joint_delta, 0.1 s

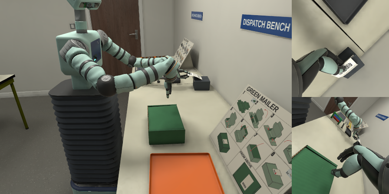R joints 51 53 -34 84 125 -94 -26, 511 -222 163, -1 0 -100, 11 99 0, 34, tips 13 16 105, 18 62 106, 3 63 105. L joints 41 29 -24 74 32 -64 -128, 685 267 112, 100 5 -6, 6 0 100, 0, tips 13 -34 105, 17 -43 105, 3 -43 105. Torso joints 300. Base. Camera 469 -1192 585, -7 91 -41, 100 6 -5

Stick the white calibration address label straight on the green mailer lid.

R501499500498500499500499t500500500i500500500m500500500 L490513519565528435517500t501492497i499506498m500503498 B500500500
